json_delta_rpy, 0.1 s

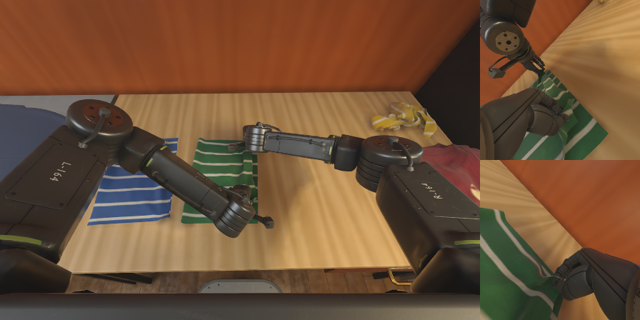R 616 -29 808, 15 0 -99, 98 11 15, 0, tips 15 39 101, 18 49 105, 8 47 106, -11 42 102, -23 43 92. L 369 -13 809, -1 -1 -100, -99 12 0, 0, tips 20 -44 100, 18 -53 107, 5 -45 105, -11 -41 102, -24 -43 92. Base. Head 0 54. Camera 127 0 1388, 58 0 -82, 0 -100 0

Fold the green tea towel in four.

{"right": {"position": {"x": 0.0, "y": 0.3, "z": -1.0}, "grip": 0.01}, "left": {"position": {"x": -0.3, "y": -0.1, "z": -1.2}}}
